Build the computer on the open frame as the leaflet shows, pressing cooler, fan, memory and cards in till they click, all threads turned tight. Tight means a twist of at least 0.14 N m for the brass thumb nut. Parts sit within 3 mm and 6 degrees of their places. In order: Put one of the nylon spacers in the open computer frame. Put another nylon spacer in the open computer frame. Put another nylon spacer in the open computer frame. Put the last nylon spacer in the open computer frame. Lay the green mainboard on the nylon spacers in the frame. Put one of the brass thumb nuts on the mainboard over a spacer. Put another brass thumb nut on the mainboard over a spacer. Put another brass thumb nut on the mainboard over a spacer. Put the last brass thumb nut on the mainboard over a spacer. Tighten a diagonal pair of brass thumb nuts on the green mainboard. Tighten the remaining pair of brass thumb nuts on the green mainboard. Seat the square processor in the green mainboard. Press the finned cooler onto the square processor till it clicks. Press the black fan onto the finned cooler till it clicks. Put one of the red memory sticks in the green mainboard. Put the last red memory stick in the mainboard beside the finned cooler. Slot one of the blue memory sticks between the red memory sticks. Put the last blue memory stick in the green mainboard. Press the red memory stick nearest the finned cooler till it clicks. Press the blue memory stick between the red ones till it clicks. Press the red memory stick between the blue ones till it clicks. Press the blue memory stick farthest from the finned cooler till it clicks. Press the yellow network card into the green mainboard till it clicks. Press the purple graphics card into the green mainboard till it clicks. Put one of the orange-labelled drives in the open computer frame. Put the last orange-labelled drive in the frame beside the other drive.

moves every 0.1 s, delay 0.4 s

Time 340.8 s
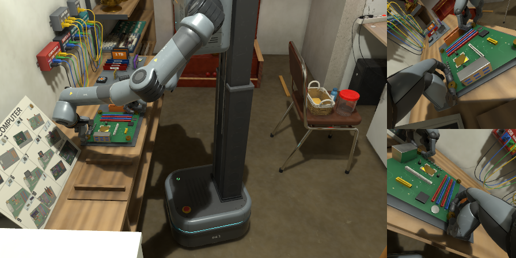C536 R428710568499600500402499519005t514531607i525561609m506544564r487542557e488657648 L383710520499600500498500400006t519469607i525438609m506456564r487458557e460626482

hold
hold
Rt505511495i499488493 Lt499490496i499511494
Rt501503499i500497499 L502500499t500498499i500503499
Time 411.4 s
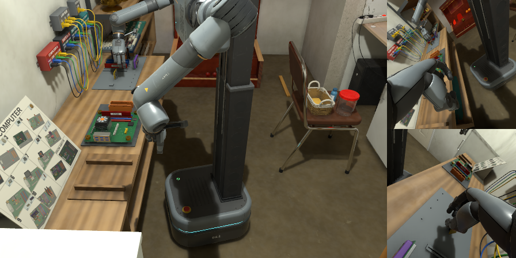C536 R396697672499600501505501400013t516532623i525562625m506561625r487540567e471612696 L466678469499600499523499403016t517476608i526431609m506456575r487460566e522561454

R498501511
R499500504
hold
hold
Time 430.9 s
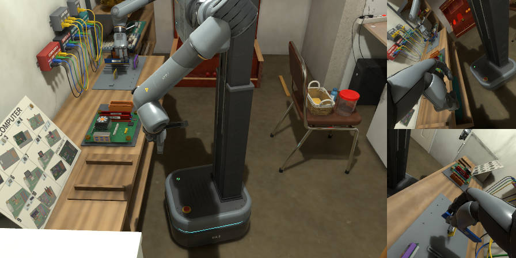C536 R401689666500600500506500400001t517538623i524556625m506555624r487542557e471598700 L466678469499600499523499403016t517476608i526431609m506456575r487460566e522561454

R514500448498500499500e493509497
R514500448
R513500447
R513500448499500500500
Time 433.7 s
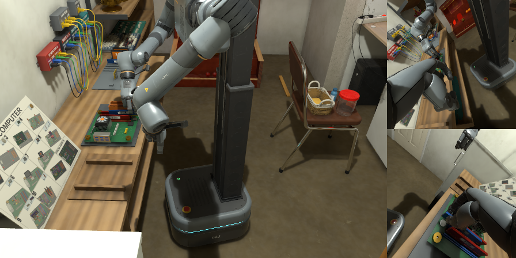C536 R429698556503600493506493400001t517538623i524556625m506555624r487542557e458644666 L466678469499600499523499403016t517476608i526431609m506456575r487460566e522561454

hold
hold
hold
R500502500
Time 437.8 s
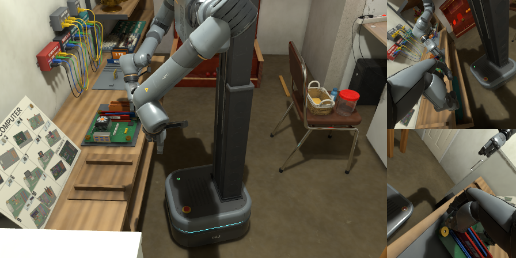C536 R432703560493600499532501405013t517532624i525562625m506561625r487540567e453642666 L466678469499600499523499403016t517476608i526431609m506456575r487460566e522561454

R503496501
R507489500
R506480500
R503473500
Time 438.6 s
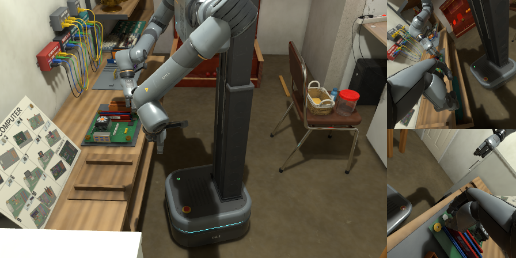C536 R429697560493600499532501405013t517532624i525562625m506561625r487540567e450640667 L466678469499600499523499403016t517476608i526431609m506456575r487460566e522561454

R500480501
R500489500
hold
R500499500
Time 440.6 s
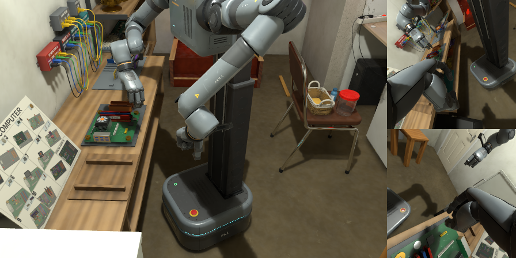C536 R438679538493600497556502417013t517532624i525562625m506561625r487540567e426635649 L498678460499600499548499412016t517476608i526431609m506456575r487460566e552561460

B500500584
B500500583
B500500581
B500500577
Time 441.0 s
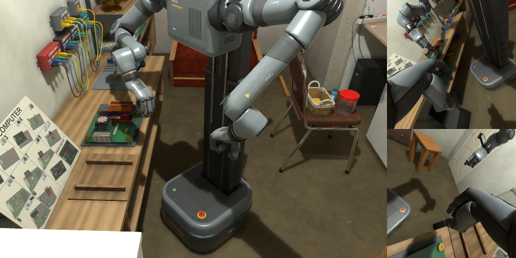C536 R450679522494600496574502433013t517532624i525562625m506561625r487540567e412635627 L526678459499600499567499426016t517476608i526431609m506456575r487460566e578561472

B500500573
B500500569
B500500563
B500500556
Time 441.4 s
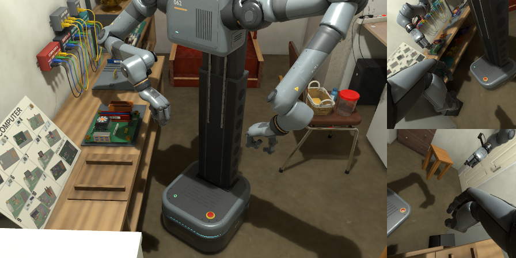C536 R466679508495600494588502453013t517532624i525562625m506561625r487540567e403635601 L555678466500600499583500445016t517476608i526431609m506456575r487460566e603561491

B500500548
L499499500 B500500540
B500500532
B500500523
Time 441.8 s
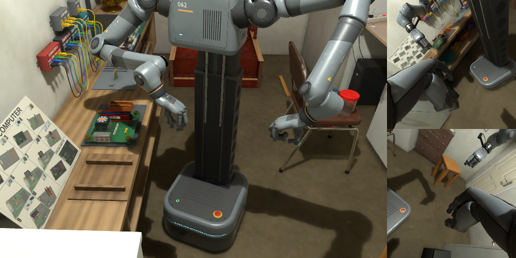C536 R481679500496600493596502472013t517532624i525562625m506561625r487540567e402635577 L577678477500600499593500462016t517476608i526431609m506456575r487460566e619561511

L499500499 B500500514
R499500501 B502500505
B509500500
B521500499
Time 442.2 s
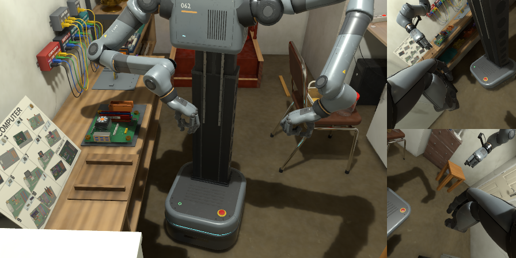C536 R490679496497600493598502483013t517532624i525562625m506561625r487540567e403635563 L588678485500600499596500473016t517476608i526431609m506456575r487460566e627561525

B535500499
B547500500
B556500500
B561500500
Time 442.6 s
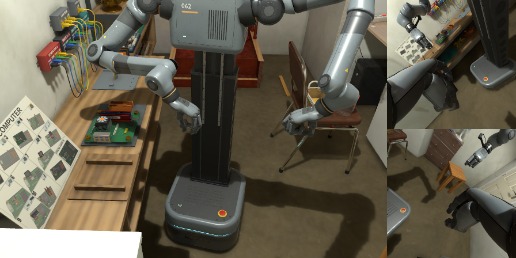C536 R491679495497600493599502484013t517532624i525562625m506561625r487540567e403635559 L589678484500600498597499475016t517476608i526431609m506456575r487460566e628561527

R499500499 B561500500
B557500500
B549500500
B540500500
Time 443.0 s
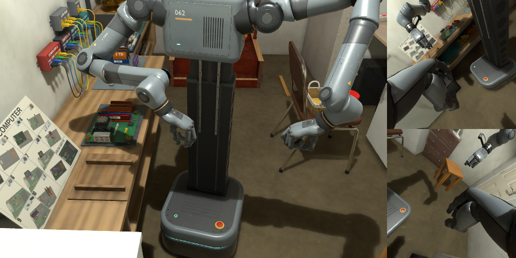C536 R486679473497600493599502484013t517532624i525562625m506561625r487540567e398635541 L584678462500600499597499475016t517476608i526431609m506456575r487460566e624561508

B527500500
B513500500
B503500497
B499500492
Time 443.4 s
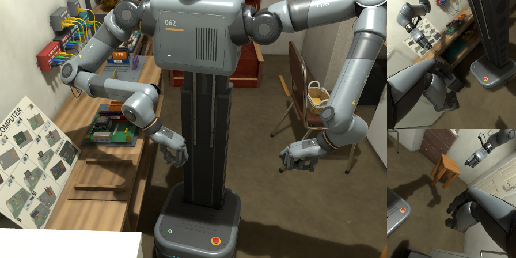C536 R480679450497600493599502484013t517532624i525562625m506561625r487540567e392635517 L578678439500600499597499475016t517476608i526431609m506456575r487460566e618561484

B499500484
B500500477
L498501497 B500500470
B500500464
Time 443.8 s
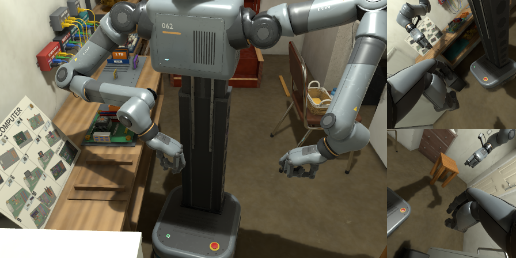C536 R478679445497600493599502484013t517532624i525562625m506561625r487540567e390635510 L577678434500600499597499474016t517476608i526431609m506456575r487460566e616561477

B500500459
B500500454
B500500448
R499500500 L499500499 B500500443
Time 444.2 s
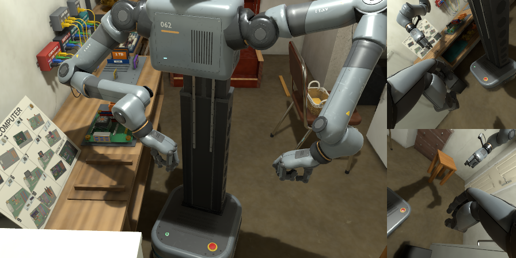C536 R472679447497600493597502477013t517532624i525562625m506561625r487540567e389635517 L569679429500600499595500467016t517476608i526431609m506456575r487460566e613561470

B500500438
B500500433
B500500429
B500500425
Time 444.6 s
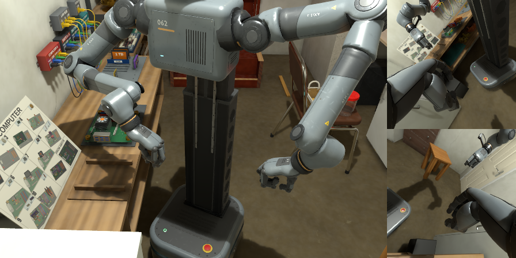C536 R461679453496600494593502463013t517532624i525562625m506561625r487540567e389635532 L554678421500600499589499454016t517476608i526431609m506456575r487460566e603562456

B500500422
B500500419
B500500416
L499499501 B500500414
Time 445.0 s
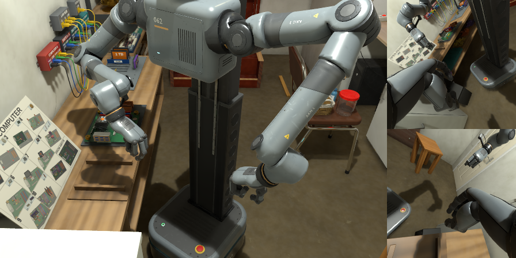C536 R446679463495600495584502445013t517532624i525562625m506561625r487540567e391635554 L531678412500600499578499437016t517476608i526431609m506456575r487460566e587562437

B500500415
R500500501 B500500413
B500500414
B500500413
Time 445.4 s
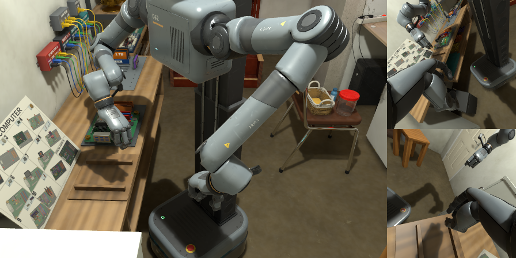C536 R432679478494600496568502427013t517532624i525562625m506561625r487540567e401635580 L502678408499600499560500420016t517476608i526431609m506456575r487460566e563562419

B500500415
B500500416
B500500418
B500500421
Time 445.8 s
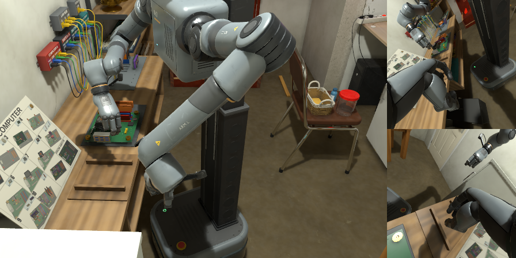C536 R421679497493600498547502412013t517532624i525562625m506561625r487540567e417635604 L471678412499600499538499408016t517476608i526431609m506456575r487460566e533562407

B500500424
B500500429
B500500432
B500500436
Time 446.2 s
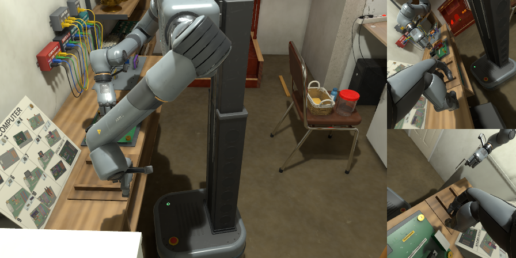C536 R416679518493600500524502403013t517532624i525562625m506561625r487540567e438635622 L443678423499600499514499401016t517476608i526431609m506456575r487460566e502562403

L501500499 B500500442
B500500447
B500500453
B500500458
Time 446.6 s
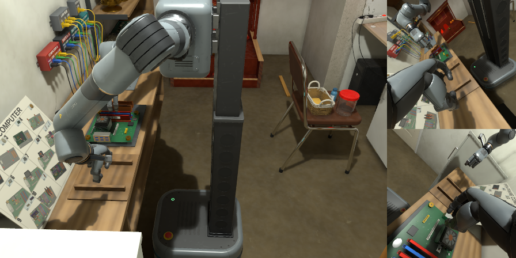C536 R415679536493600501503502400013t517532624i525562625m506561625r487540567e460635634 L423678438499600500493499400016t517476608i526431609m506456575r487460566e475562406

R500500499 B500500464
B500500471
B500500478
B500500484
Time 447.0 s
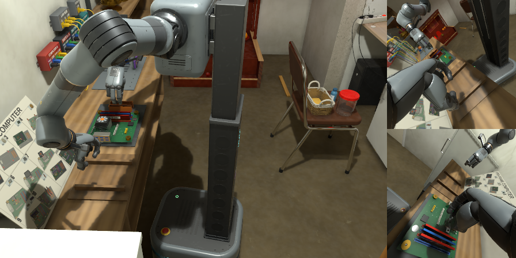C536 R417679550493600502487502401013t517532624i525562625m506561625r487540567e477635639 L410678451499600500478499402016t517476608i526431609m506456575r487460566e455562412

R500499499 L501500499 B500500491
hold
hold
R499501506500504500500 B500500500
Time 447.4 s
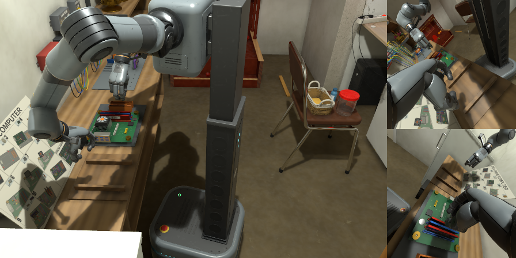C536 R419679556493600503479502402013t517532624i525562625m506561625r487540567e487635641 L403678459499600500470499405016t517476608i526431609m506456575r487460566e444562417

R498502515499508500500
R496503525498513499500
R495504532498517499500
R494504535498519499500
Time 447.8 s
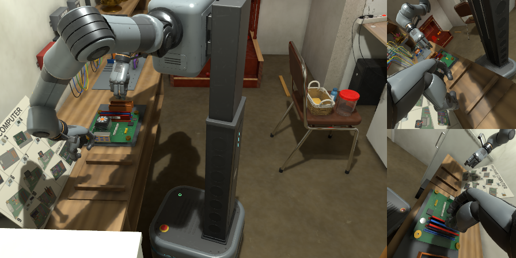C536 R419679557493600503478502403013t517532624i525562625m506561625r487540567e489635641 L403678460499600500469499405016t517476608i526431609m506456575r487460566e443561418

R494504536499519499500
R494505536499519499500
R494505535498520499500
R494505535498520499500
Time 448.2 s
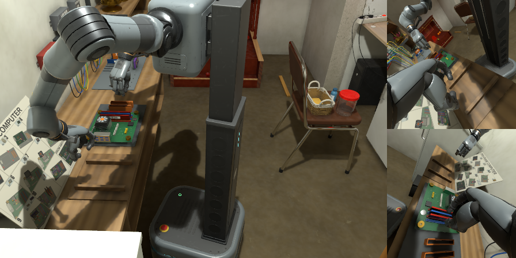C536 R418680568495600502458500409013t517532624i525562625m506561625r487540567e497633644 L403678460499600500469499405016t517476608i526431609m506456575r487460566e443561418

R494504535499519499500
R494504536499519500500
R494505536499519500500
R494505536499519499500
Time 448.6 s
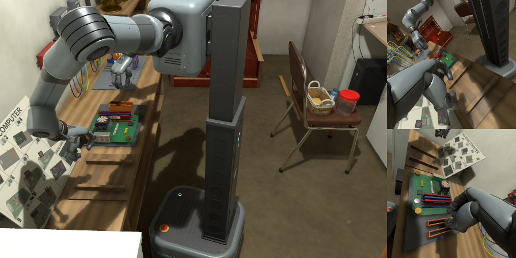C536 R415682584497600500433498426013t517532624i525562625m506561625r487540567e508630646 L403678460499600500469499405016t517476608i526431609m506456575r487460566e443561418

R494504535498519499500e513505492
R493504535498519500500e513507491
R494505535499520501500
R494505535499519501500
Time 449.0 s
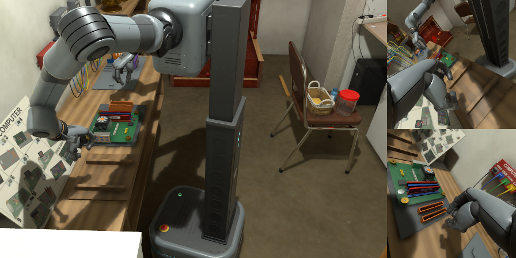C536 R412684599498600498415497448013t517532624i525562625m506561625r487540567e515628646 L403678460499600500469499405016t517476608i526431609m506456575r487460566e443561418

R494505535498519501500
R494504535498519501500
R495504535499520501500
R494504536499520501500
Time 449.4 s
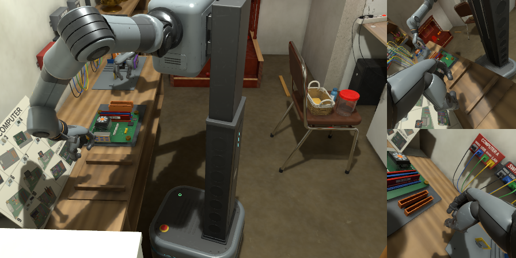C536 R410686614497600496403496474013t517532624i525562625m506561625r487540567e521631642 L403678460499600500469499405016t517476608i526431609m506456575r487460566e443561418

R494505535499519500500
R494505535499519501500
R494504535499519501500
R495504535499519501500
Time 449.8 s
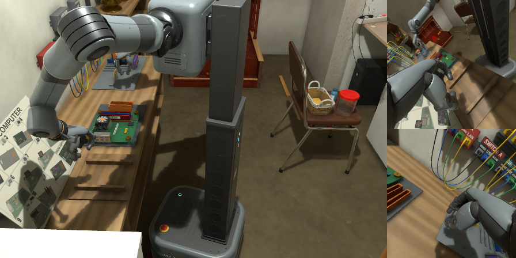C536 R407688630494600494400494503013t517532624i525562625m506561625r487540567e523634638 L403678460499600500469499405016t517476608i526431609m506456575r487460566e443561418

R494504535499519501500
R494505535499519501500
R494504535499520501500
R494504535499520502500
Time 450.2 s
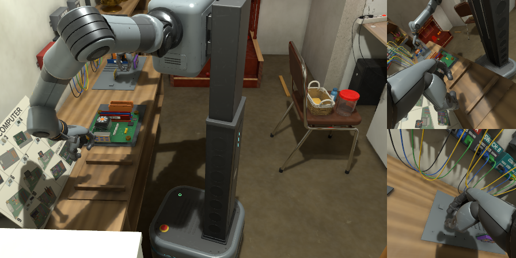C536 R404690645491599493405494532013t517532624i525562625m506561625r487540567e522639634 L403678460499600500469499405016t517476608i526431609m506456575r487460566e443561418

R494504535500519502500
R494504535500519502500
R494504535500519502500
R494504535501520502500
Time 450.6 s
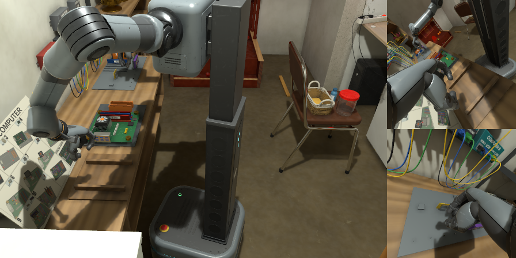C536 R402692661488599494419494558013t517532624i525562625m506561625r487540567e516644630 L403678460499600500469499405016t517476608i526431609m506456575r487460566e443561418

R494504534501520502500
R494504534500519502500
R494504535500519502500
R494504535501519502500
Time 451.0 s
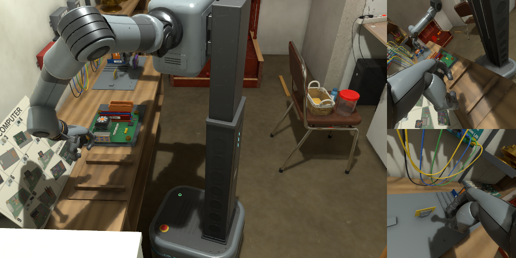C536 R399693676483599497439492579013t517532624i525562625m506561625r487540567e508648627 L403678460499600500469499405016t517476608i526431609m506456575r487460566e443561418

R494504535501519502500e470494505
R494504535501519502500
R494503534501519501500
R495502526500515501500
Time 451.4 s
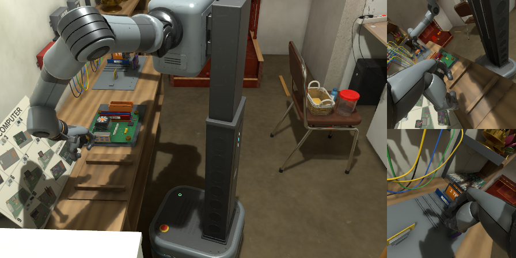C536 R396695691480598502464491593013t517532624i525562625m506561625r487540567e497649625 L403678460499600500469499405016t517476608i526431609m506456575r487460566e443561418

R497501519500510501500
R499500510501505501500
hold
R501500500500501500500
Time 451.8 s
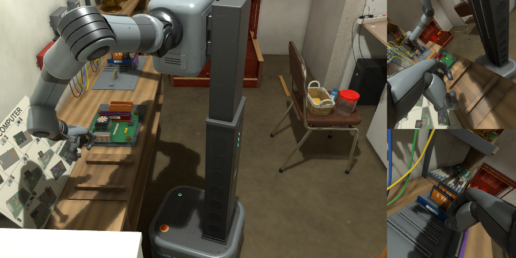C536 R394697706479598507491491599013t517532624i525562625m506561625r487540567e483646627 L403678460499600500469499405016t517476608i526431609m506456575r487460566e443561418

hold
hold
hold
hold
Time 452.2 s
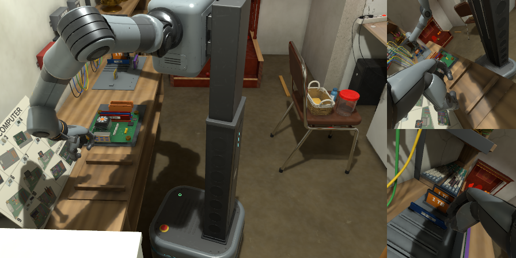C536 R393698709479597509498490600013t517532624i525562625m506561625r487540567e477643628 L403678460499600500469499405016t517476608i526431609m506456575r487460566e443561418

R498505499
R496511497500499499500
R496518497
R497521499
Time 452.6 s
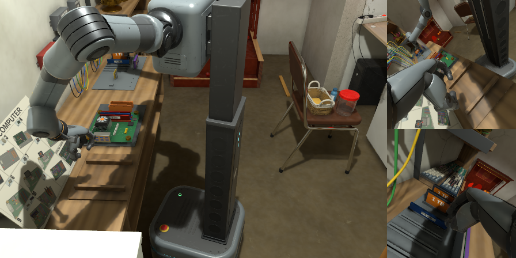C536 R393698709479597509498491600013t517532624i525562625m506561625r487540567e477643628 L403678460499600500469499405016t517476608i526431609m506456575r487460566e443561418

R500518499
R500511500
R501506500
hold
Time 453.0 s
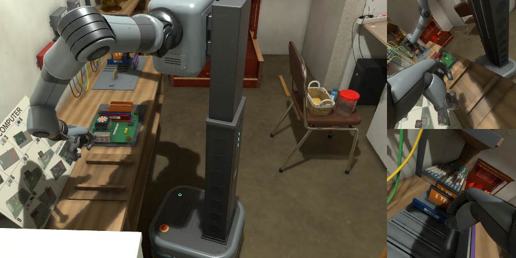C536 R392703709480598508498491600013t517532624i525562625m506561625r487540567e475642627 L403678460499600500469499405016t517476608i526431609m506456575r487460566e443561418

hold
Rt500504500i500496500m500497500
Rt500506500i499493500m500495500
Rm500495500
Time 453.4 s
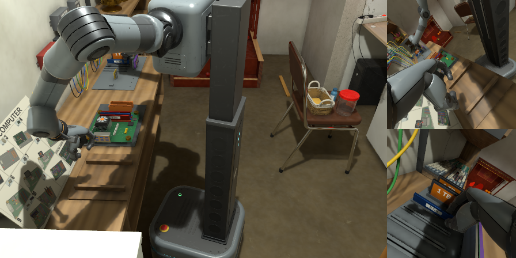C536 R392708709480598508497491600013t517532624i525562625m506561625r487540567e472642627 L403678460499600500469499405016t517476608i526431609m506456575r487460566e443561418

Rt500505500i499493499m500495500
Rt500500499i500498499m500495500
Rt501507498i500495498m500498499
Rt502517494i499491497m500495497r500500498
Rt503526489i499487495m500491494r500500497
